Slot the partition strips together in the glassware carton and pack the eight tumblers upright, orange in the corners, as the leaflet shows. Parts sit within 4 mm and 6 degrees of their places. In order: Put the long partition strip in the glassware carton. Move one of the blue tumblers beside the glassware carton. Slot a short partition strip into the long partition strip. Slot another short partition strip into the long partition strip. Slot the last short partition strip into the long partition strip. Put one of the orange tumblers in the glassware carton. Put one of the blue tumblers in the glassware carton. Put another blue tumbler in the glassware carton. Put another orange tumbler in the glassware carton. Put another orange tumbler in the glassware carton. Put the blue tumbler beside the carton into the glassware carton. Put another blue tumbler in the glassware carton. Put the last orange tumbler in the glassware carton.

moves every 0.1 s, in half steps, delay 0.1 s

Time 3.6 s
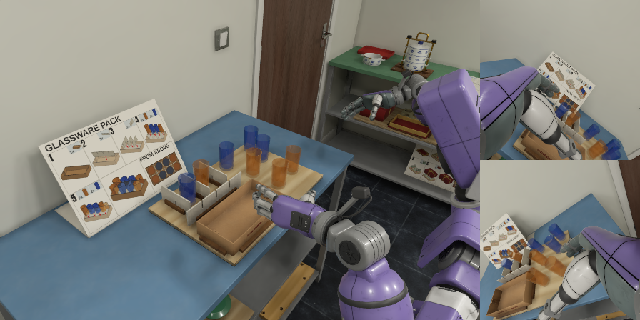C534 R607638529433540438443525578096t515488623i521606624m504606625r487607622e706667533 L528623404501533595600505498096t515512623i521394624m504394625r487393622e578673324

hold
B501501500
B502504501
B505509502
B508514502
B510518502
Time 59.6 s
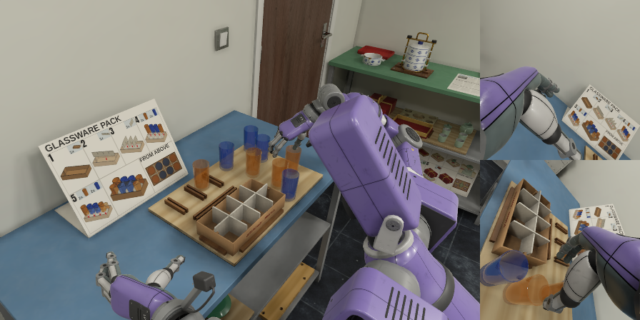C534 R543657503482594530411497455069t515505624i524589625m506589625r490540566e636647498 L462623356494533594600505505096t515512623i521394624m504394625r487393622e517673281

R540514588498526496500
R538524582498524496500
R528534564498520496500
R518540540500516498500
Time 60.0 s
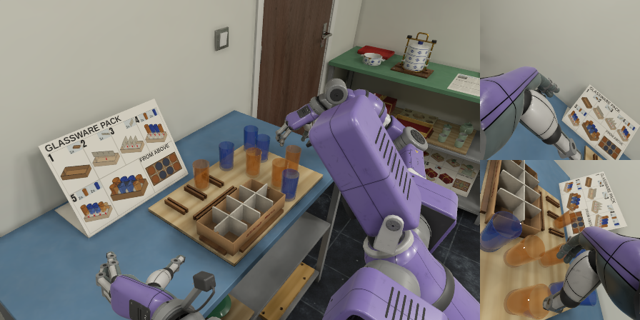C534 R552660522491595530404499473069t515505624i524589625m506589625r490540566e640649496 L462623356494533594600505505096t515512623i521394624m504394625r487393622e517673281

R508530518
R502512504500502500500
hold
hold
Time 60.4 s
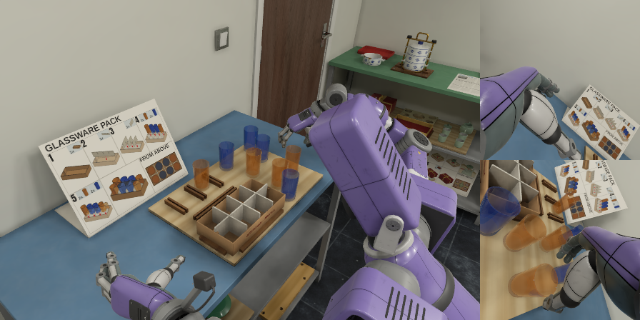C534 R555666527494595530402500480069t515505624i524589625m506589625r490540566e642650495 L462623356494533594600505505096t515512623i521394624m504394625r487393622e517673281

R500526502t500501500i500499500m500499500
R500548504t500505500i500495500m500495500
R502546504t500505500
R502532502t500505500i500495500m500495500
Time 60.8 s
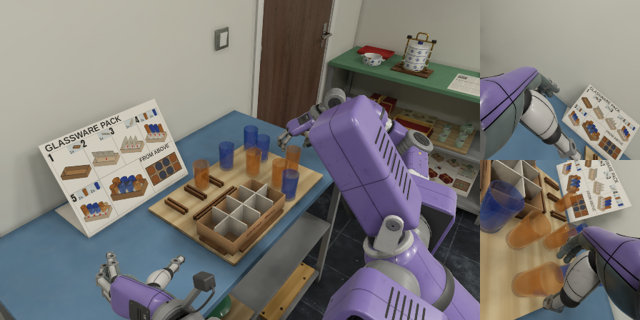C534 R555671528494595530402500480066t515506624i524587625m506587625r490540566e644650495 L462623356494533594600505505096t515512623i521394624m504394625r487393622e517673280

R500516500t500504500i500495500m500495500
Rt500504500i500495500m500495500
R500500500t500504500i500495500m500495500
Rt500499500i500495500m500495500
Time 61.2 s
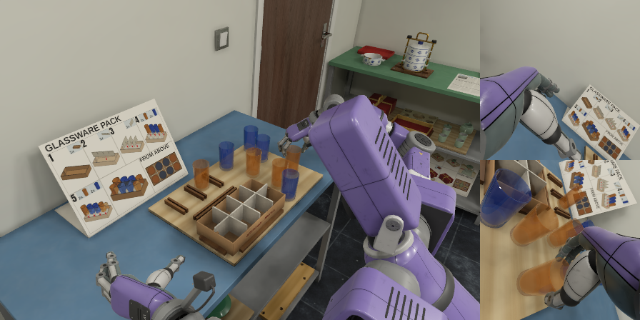C534 R555675528494595530402500480054t515511624i524580625m506580625r490540566e645651494 L462623356494533594600505505096t515512623i521394624m504394625r487393622e517673281

Rt500501500i500499500m500499500
Rt500507499i500498499m500498499
Rt501514499i500496500m500496499r500500497
Rt501516498i499493499m500494498
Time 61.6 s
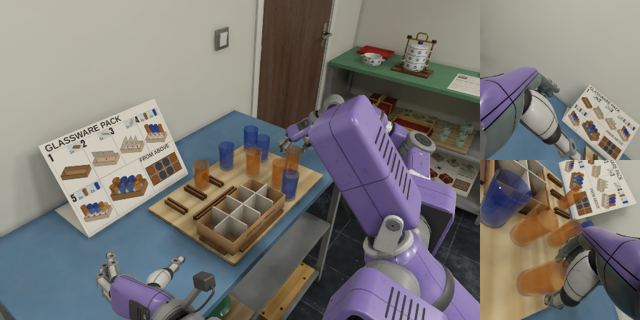C534 R555675528494595530402500480052t515512624i524579625m506579625r490540566e645651494 L462623356494533594600505505096t515512623i521394624m504394625r487393622e517673281

R500496500t501514499r500500497
R500476500t501515498i499491499m500491498r500500497
R498448498
R492420490r500500497
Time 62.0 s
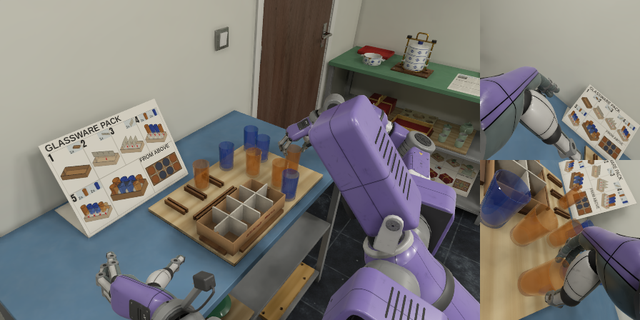C534 R555672528494595530402500480050t515513624i524578625m507578625r490540561e644650495 L462623356494533594600505505096t515512623i521394624m504394625r487393622e517673281

R484404484i499492499m500493499r500501497
R472398470e446472518 Le500502500
R462412456e444464514
R448430442r500501498
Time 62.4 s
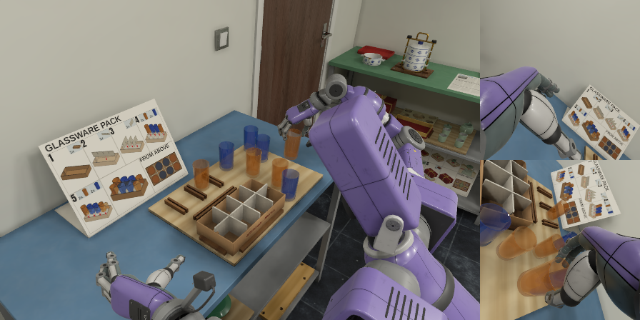C534 R550652523494595529402500480050t515513624i524578625m507578625r490541558e633645498 L462623356494533594600505505096t515512623i521394624m504394625r487393622e517673281

R436454432
R430472424
R428486420r500501499
R428496418e444474500
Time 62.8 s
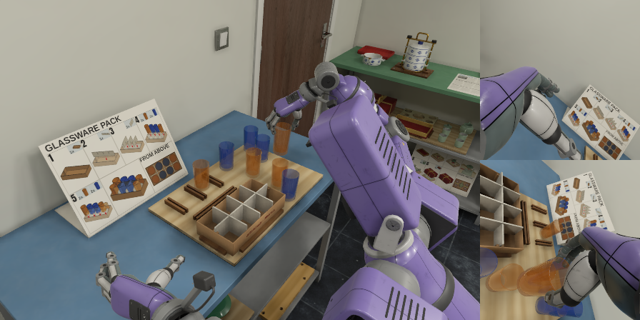C534 R536643508494595530402500480050t515513624i524578625m507578625r490542556e619640500 L462623356494533594600505505096t515512623i521394624m504394625r487393622e517673281

R428504418500500500500e440476498
R432524424e446488498
R442546436
R462558458
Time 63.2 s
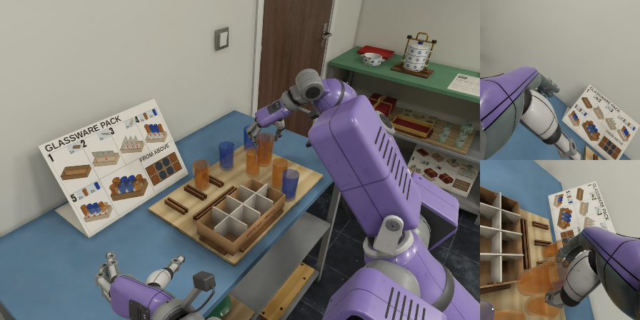C534 R521646491495595530402501480050t515513624i524578625m507578625r490543556e608637500 L462623355494533594600505505096t515512623i521394624m504394625r487393622e517673280

R484554480
R496534494
hold
R500500500
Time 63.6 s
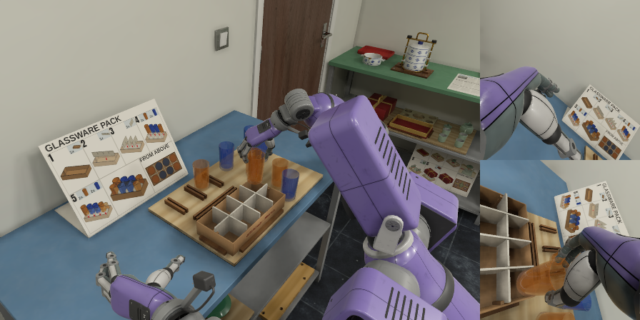C534 R517655487494595530402500480050t515513624i524578625m507578625r490543556e607640500 L462623356494533594600505505096t515512623i521394624m504394625r487393622e517673281

hold
R500504500
R500528500
R500556500
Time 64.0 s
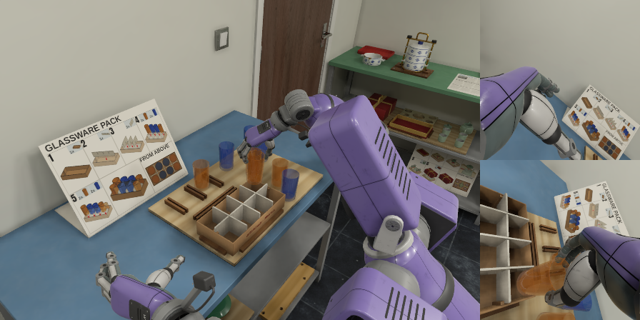C534 R517656487494595530402500480050t515513624i524578625m507578625r490543556e607640500 L462623356494533594600505505096t515512623i521394624m504394625r487393622e517673281

R502572500
R502572500
R500554500
R500534500
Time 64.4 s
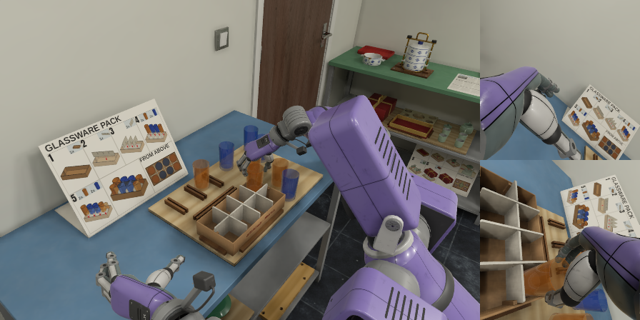C534 R518670487494595530402500480050t515513624i524578625m507578625r490543556e611646501 L462623356494533594600505505096t515512623i521394624m504394625r487393622e517673281

R500514500
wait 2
Rt500508499i500496499m500496499
Rt499500500i500499500m500499500
R500498500t500499500i500501500m500501500
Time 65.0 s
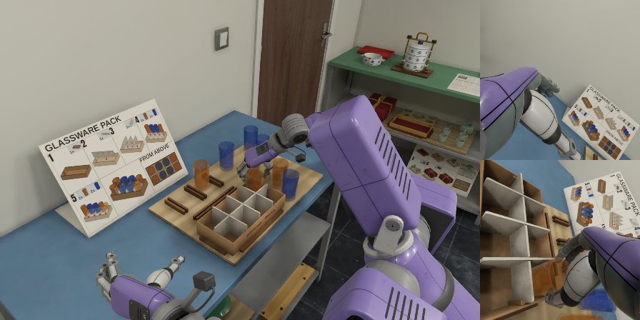C534 R517674487494595530402500480051t515512624i524578625m507578625r490543556e612647501 L462623356494533594600505505096t515512623i521394624m504394625r487393622e517673281

Rt500499500i500502500m500502500
Rt500499500i500503500m500503500
Rt500498500i500503500m500503500
Rt500492500i500508500m500509500r500499504
Rt500494500r500498506
